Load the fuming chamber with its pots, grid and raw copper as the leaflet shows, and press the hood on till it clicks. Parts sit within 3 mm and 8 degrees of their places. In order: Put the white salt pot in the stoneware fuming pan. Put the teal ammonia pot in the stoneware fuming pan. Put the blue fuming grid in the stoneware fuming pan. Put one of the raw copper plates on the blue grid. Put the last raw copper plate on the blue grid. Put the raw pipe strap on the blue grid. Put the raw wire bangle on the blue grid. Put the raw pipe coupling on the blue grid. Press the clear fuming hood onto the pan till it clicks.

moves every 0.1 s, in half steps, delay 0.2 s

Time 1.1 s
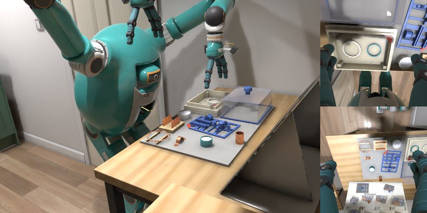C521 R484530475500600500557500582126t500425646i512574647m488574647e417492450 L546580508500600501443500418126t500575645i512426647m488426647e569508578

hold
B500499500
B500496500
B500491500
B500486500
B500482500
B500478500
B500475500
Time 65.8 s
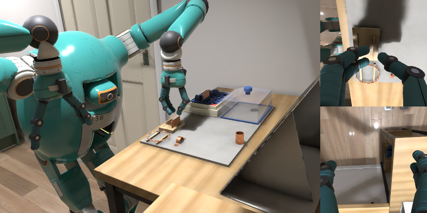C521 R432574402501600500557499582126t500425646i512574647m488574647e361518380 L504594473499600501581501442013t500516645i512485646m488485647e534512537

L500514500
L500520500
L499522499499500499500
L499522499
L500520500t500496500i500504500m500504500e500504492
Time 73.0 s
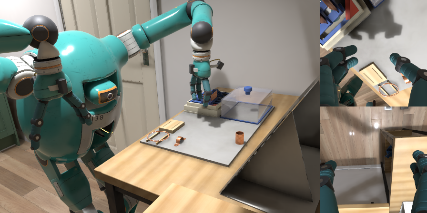C521 R432574402500600500557499582126t500425646i512574647m488574647e361517380 L524591475498600506507506400055t500537645i512464646m488465647e536516544

L445520409496566502500
L448520415494564500500
L457520426494556500500
L465522441497546500500
L477522463497532500500
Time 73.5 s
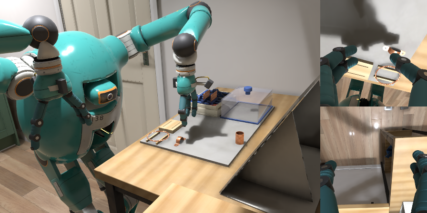C521 R432574402501600500557499582126t500425646i512574647m488574647e361518380 L510597451500600504449503414055t500537645i512464646m488465647e533521519

L488520481497522500500
hold
L501502499
hold
L500500500
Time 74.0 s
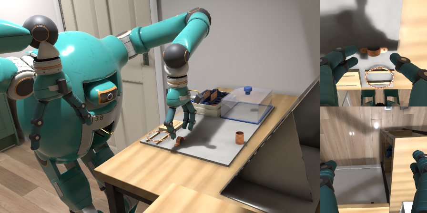C521 R432574402501600500557499582126t500425646i512574647m488574647e361518380 L507601446500600502435502424055t500537645i512464646m488465647e532524513

L500502500
L500506500
L500512500
L500520500
L499524501
L499524501
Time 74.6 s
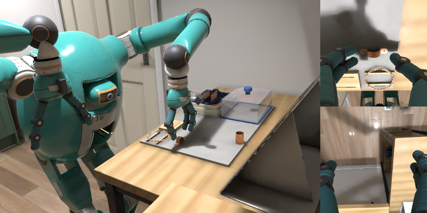C521 R432574402501600500557499582126t500425646i512574647m488574647e361518380 L507603446500600502435502424055t500537645i512464646m488465647e532525512

L500520500
L500514500
L500510500
L500506500e499496499
hold
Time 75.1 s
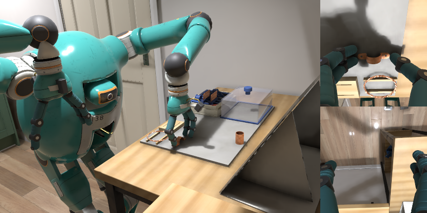C521 R432574402501600500557499582126t500425646i512574647m488574647e361518380 L507608446500600502435502424055t500537645i512464646m488465647e533528512

hold
hold
L500502500499500499500t500496500i500504500m500504500
Lt500489500i500511500m500510500
L500502500500500500500t500497500i500502500m500503500
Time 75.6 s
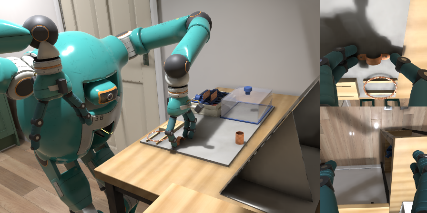C521 R432574402501600500557499582126t500425646i512574647m488574647e361518380 L507608446501600501435502424054t500536645i512465646m488465647e532527512

Lt500493499i500504499m500506499
Lt500490498i500506499m500508499
Lm500508499
hold
hold
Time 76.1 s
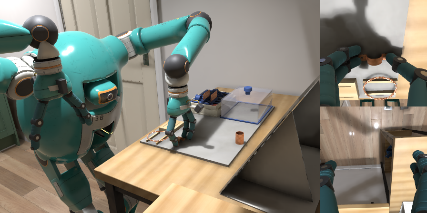C521 R432574402501600500557499582126t500425646i512574647m488574647e361518380 L507608446500600502435501424040t500529645i512474646m488470646e532527512

L501502501
L501498501
L503484506
L505464515
L515454543
L526456572501500501500
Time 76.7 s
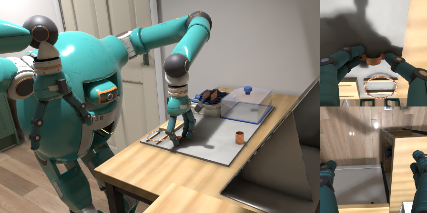C521 R432574402501600500557499582126t500425646i512574647m488574647e361518380 L507606447500600502435502424038t500528645i512476646m488469647e533525514

L533464592
L534470599503500500500e515478600
L536472600504500501500e505478605
L534472599e499484608
L535476602504500501500e494492611
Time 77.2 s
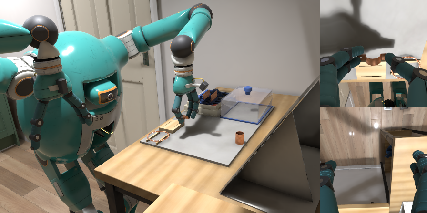C521 R432574402501600500557499582126t500425646i512574647m488574647e361518380 L515595469500600503435502424038t500528645i512476646m488469647e537518539

L536472600e485494608
L536474600504500501500e477494609
L536474600
L534478599504500501500
L533486595
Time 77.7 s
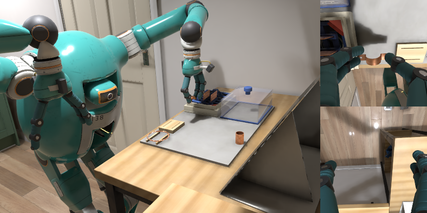C521 R432574402501600501557499582126t500425646i512574647m488574647e361518380 L524588496499600505435503424038t500528645i512476646m488469647e532517570

L528504579
L521522560503500500500
L513530531
L505528510503500500500
L500516500
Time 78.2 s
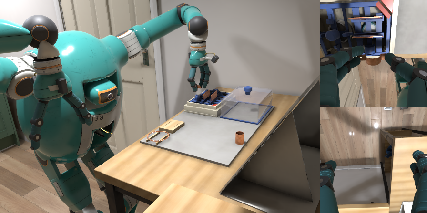C521 R432574402501600500557499582126t500425646i512574647m488574647e361518380 L531589517498600506435503424038t500528645i512476646m488469647e524521587

hold
hold
L500500500
L500502500
L500506500
L500508500500502500500
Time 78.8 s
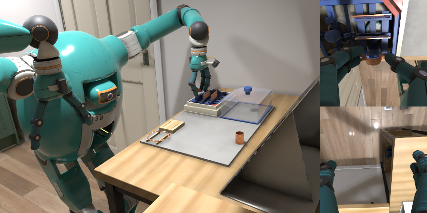C521 R432574402501600500557499582126t500425646i512574647m488574647e361518380 L531592517498600507435504424038t500528645i512476646m488469647e524521587

L500510500
L500510500
L500510500
L500510500
L500510500
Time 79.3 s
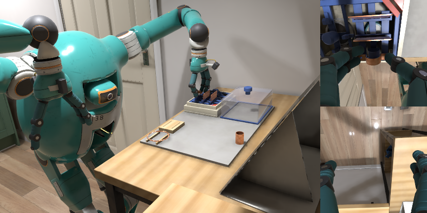C521 R432574402501600500557499582126t500425646i512574647m488574647e361518380 L532594517498600507434504425038t500528645i512476646m488469647e525522586

L500510500
L500510500
L500510500
L500508500
L500508500
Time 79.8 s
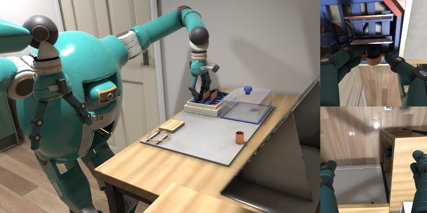C521 R432574402501600500557499582126t500425646i512574647m488574647e361518380 L531597517498600507434504425038t500528645i512476646m488469647e525523586

hold
L500502500
hold
hold
Lt500495499m500508498
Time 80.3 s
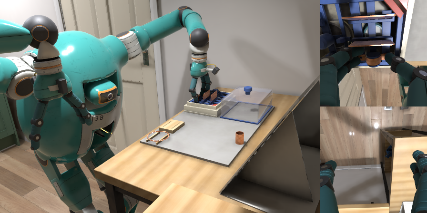C521 R432574402501600500557499582126t500425646i512574647m488574647e361518380 L531598517498600507434504425038t500528645i512476646m488469647e525523586

Lt500499500i500497501m500504499
Lt500504500i500493501m500500499
Lt500505501i500492501m500499500
Lt500505500m500498500
hold
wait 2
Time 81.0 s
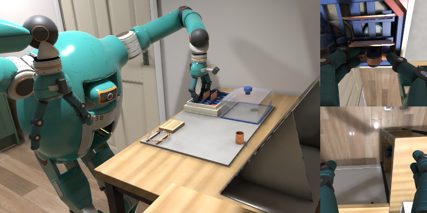C521 R432574402501600500557499582126t500425646i512574647m488574647e361518380 L531598517498600507434504425046t500532646i512469647m488469647e525523586

hold
hold
hold
hold
hold
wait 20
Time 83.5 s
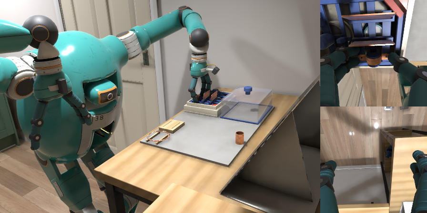C521 R432574402501600500557499582126t500425646i512574647m488574647e361518380 L531598517498600507434504425048t500534645i512468647m488468647e525523586

hold
hold
hold
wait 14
L500480500
L498460496500498500500t500504500i500495500m500496500
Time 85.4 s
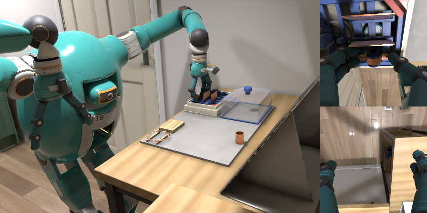C521 R432574402501600500557499582126t500425646i512574647m488574647e361518380 L531598517498600507434504425048t500534645i512468647m488468647e525523586

L488452481500484500500t500512500i500487500m500487500
L473458462500468500500t500517500i500483500m500483500e511476467
L456478438500456497500e524476441
L444498419500448497500
L438514411499444499500
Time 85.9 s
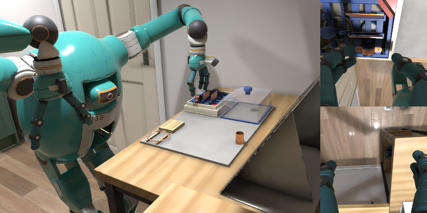C521 R432574402501600500557499582126t500425646i512574647m488574647e361518380 L528588511498600507447505415073t500546645i512456647m488456647e528518579

L438520411499442499500
L436522412499442499500e523488388
L436522412497442497500e515488389
L436522412497442497500e506492386
L436522412496442499500e496494386
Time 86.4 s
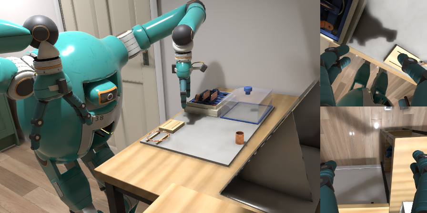C521 R432574402501600500557499582126t500425646i512574647m488574647e361517380 L511592488498600506497506400083t500551645i512451647m488451647e535515550

L436522412496442499500
L439520415496444499500
L448518426496452499500
L456514438496460499500
L468510458497470500500
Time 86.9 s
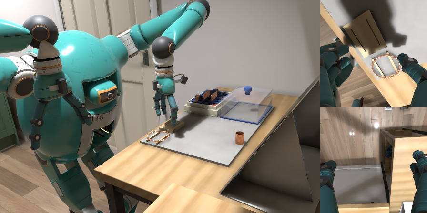C521 R432574402500600500557499582126t500425646i512574647m488574647e361517380 L493599462499600502551503414083t500551645i512451647m488451647e532515521

L482506473497480500500e484494470
L491502486e491492486
L497502497500498500500e498500496
L500500500
hold
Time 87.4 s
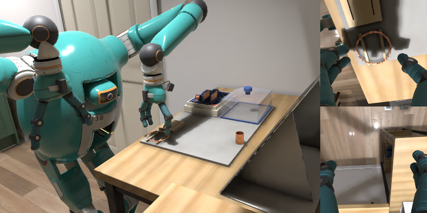C521 R432574402501600500557499582126t500425646i512574647m488574647e361518380 L488601456499600501564501423083t500551645i512451647m488451647e529515512

hold
L501506501
L501514501
L501522501501500499500
L500524500
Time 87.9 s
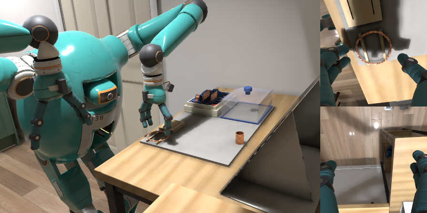C521 R432574402501600500557499582126t500425646i512574647m488574647e361517380 L488603456499600501564502423083t500551645i512451647m488451647e529516512

L501524499
L500520500
L500514500
L500510500
hold
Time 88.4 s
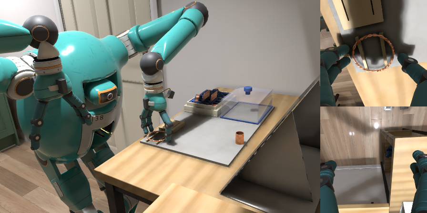C521 R432574402501600500557499582126t500425646i512574647m488574647e361517380 L488608456500600502564501423083t500551645i512451647m488451647e529519510

hold
Lt500494500i500504500m500504500
Lt500493500i500505500m500505500
hold
Lt500498500i500505500m500505500
Li500505500m500505500
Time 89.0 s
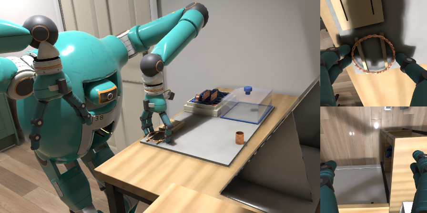C521 R432574402501600500557499582126t500425646i512574647m488574647e361517380 L488608456500600502564502423073t500545645i512454647m488455647e529519510

Lt500499500i500505500m500501500
Lt500501500i500501500
Lt500497500i500502500m500502500
Lt500493500i500505500m500505500
Lt500491500i500506500m500506500
Lt500490499i500508499m500508499
Li500509499
hold
Lm500507500
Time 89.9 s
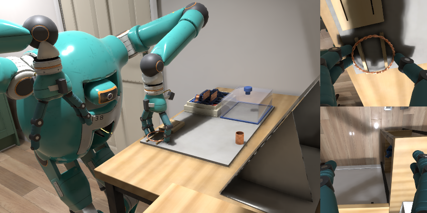C521 R432574402501600500557499582126t500425646i512574647m488574647e361517380 L488608456500600502564501423069t500544645i512457646m488458646e529519510

Li500508500
L500498500
L501482501
L507462507500502500500
L522446526500504500500
L539440546503506500500
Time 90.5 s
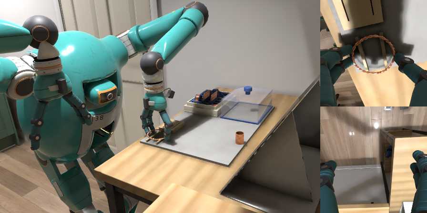C521 R432574402501600500557499582126t500425646i512574647m488574647e361517380 L489604456500600502564501423069t500544645i512458647m488458647e529517512

L554450565503506500500e516470590
L564466575503508500500
L567478580503508500500
L567484580503506500500
L569488582503506500500
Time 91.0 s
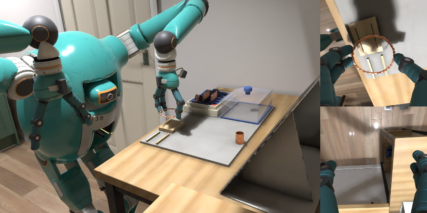C521 R432574402501600500557499582126t500425646i512574647m488574647e361518380 L505592476499600503558503419069t500544645i512458647m488458647e534512537

L569486582503508500500e494506605
L567486580503508500500e486506601
L567484580503506500500e480508596
L569486582503506500500
L569486579503508500500
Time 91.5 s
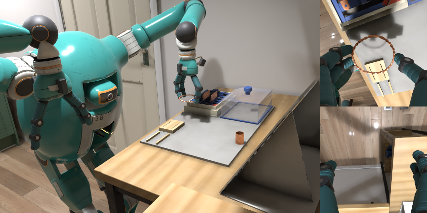C521 R432574402501600500557499582126t500425646i512574647m488574647e361518380 L524588498499600504553504415069t500544645i512458647m488458647e532514566

L567488580503508500500
L567486580503506500500
L567490580503506500500
L565498578503506500500
L552516561503506500500
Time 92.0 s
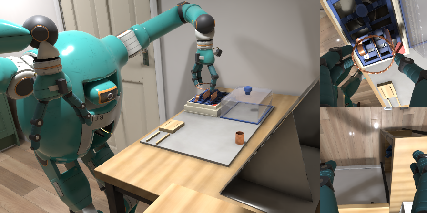C521 R432574402501600500557499582126t500425646i512574647m488574647e361517380 L542585520498600506547506412069t500544645i512458647m488458647e524519587

L539530543503506500500
L519534523
L506528508501502499500
L500516500
hold
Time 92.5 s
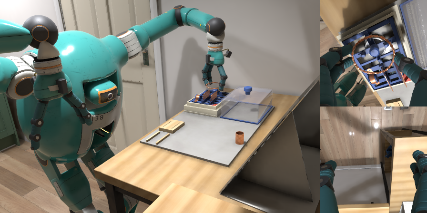C521 R432574402501600500557499582126t500425646i512574647m488574647e361517380 L549592528498600508544507410069t500544645i512458647m488458647e521522592

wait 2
L500502500
L500506500
L500510500
L500510500
L500510500
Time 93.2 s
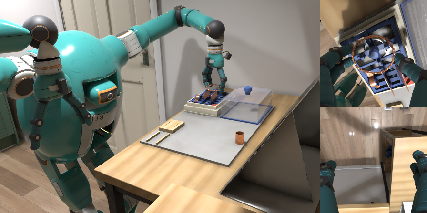C521 R432574402501600500557499582126t500425646i512574647m488574647e361517380 L549593528499600507544507410069t500544645i512458647m488458647e521522592

L500510500
L500512500
L500510500
L500510500
L500510500
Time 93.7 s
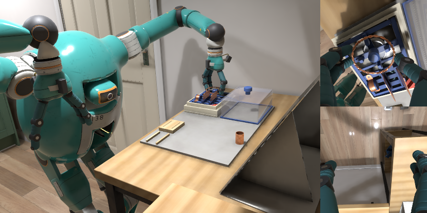C521 R432574402501600500557499582126t500425646i512574647m488574647e361517380 L549596528499600508544507410069t500544645i512458647m488458647e521523592

L500508500
L500504500
hold
hold
hold
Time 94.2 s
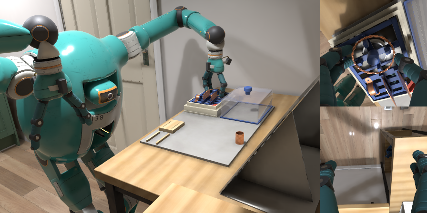C521 R432574402501600500557499582126t500425646i512574647m488574647e361517380 L549598528499600507544507410069t500544645i512457647m488458647e522523591

Lt500495500i500504500m500503500
Lt500499500i500501500m500501500
Lt500501500i500499500m500499500
Lt500503500i500497500m500497500
Li500497500m500497500
hold
Lm500498500
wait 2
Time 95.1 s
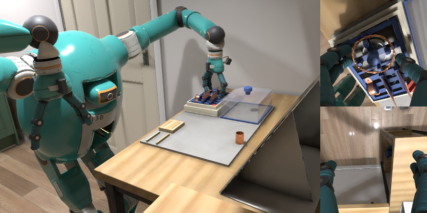C521 R432574402501600500557499582126t500425646i512574647m488574647e361517380 L549598528499600507544507410075t500547645i512454647m488454647e522523591

L500482500t500492500i500508500m500508500
L501462496t500488500i500512500m500512500
L500444479t500488500i500512500m500512500
L502436456499500501500t500488500i500512500m500512500e514478470
L502448429497500500500t500488500i500512500m500512500e527476446
L501468409t500498500i500502500m500502500e536476428
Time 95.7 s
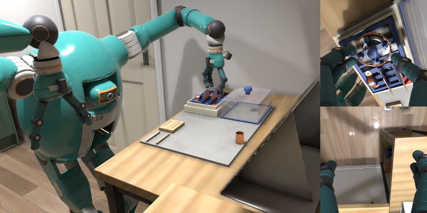C521 R432574402501600500557499582126t500425646i512574647m488574647e361517380 L549589525499600507544507410054t500536645i512465647m488465647e523520589

L502488399499502501500t500494499i500505499m500505499
L502500397497502500500t500499500i500501500m500501500
L502510397t500495499i500504499m500504499
L502510397497500500500t500498500i500503500m500503500
L502510397497500500500t500498500i500502500m500502500e520498407
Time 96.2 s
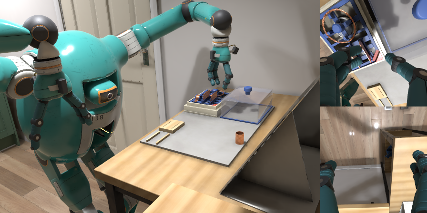C521 R432574402501600500557499582126t500425646i512574647m488574647e361517380 L550584500499600506543506410037t500527645i512473646m488473646e533517566

L504512398496500499500t500495499i500504499m500504499e513498409
L502512397t500499500i500501500m500501500
L501510398497502500500t500496499i500503499m500503499
L504510398t500502501i500499501m500499501
L504512398496500499500
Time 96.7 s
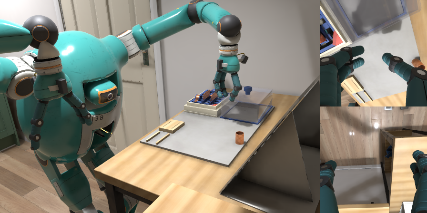C521 R432574402501600500557499582126t500425646i512574647m488574647e361517380 L551587469498600504543504410030t500523645i512477646m488477646e536518539

L502514399i500499501m500499501
L503516405
L502522421499502499500
L500528441
L500528467496500499500
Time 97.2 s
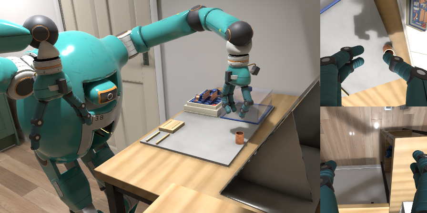C521 R432574402501600500557499582126t500425646i512574647m488574647e361517380 L551591445498600502542503409032t500525645i512476647m488476647e533524514

L501524487
L501514499
hold
hold
hold
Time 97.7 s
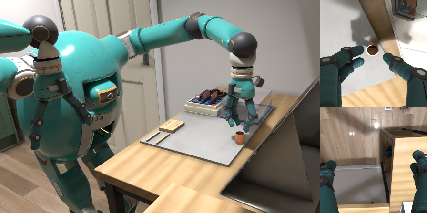C521 R432574402501600500557499582126t500425646i512574647m488574647e361517380 L551596438499600500542501409032t500525645i512476647m488476647e532528510

L501506501
L501514501
L501520501
L501522501
L500522500
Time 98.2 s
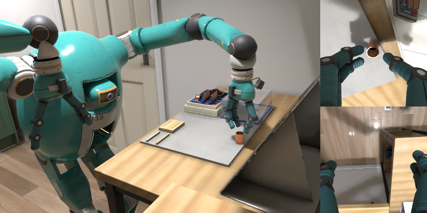C521 R432574402501600500557499582126t500425646i512574647m488574647e361517380 L552599439499600500542501409032t500525645i512476647m488476647e532529510

L500520500
L500514500
L500508500
L500504500
hold
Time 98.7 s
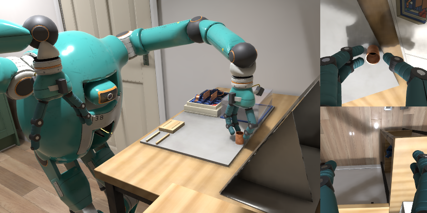C521 R432574402501600500557499582126t500425646i512574647m488574647e361517380 L552603439499600500542501409032t500525645i512476647m488476647e532531510

hold
Lt500496500i500504500m500504500
Lt500495500i500505500m500505500
Lt500495500i500505500m500505500
Lt500495500i500505500m500505500
Lt500495500i500505500m500505500
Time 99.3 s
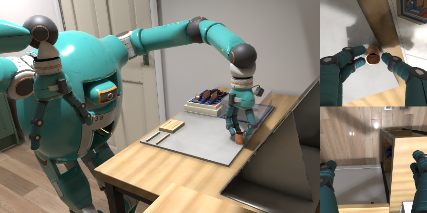C521 R432574402501600500557499582126t500425646i512574647m488574647e361517380 L552604439499600500542501409024t500521645i512480647m488480647e532532510

Lt500495500i500505500m500505500
Lt500501500i500505500m500501500
Lt500501500i500502500
Lt500494498i500503499m500505498
Lt500489496i500504498m500507497
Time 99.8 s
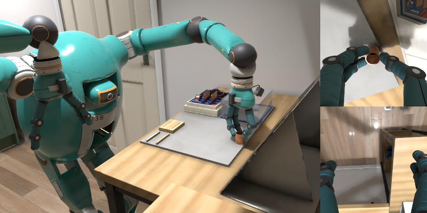C521 R432574402501600500557499582126t500425646i512574647m488574647e361517380 L552603439499600500542501409019t500520646i512485647m488482647e532531510

hold
Lt500491497i500505498m500507498
hold
hold
L500482500m500508498
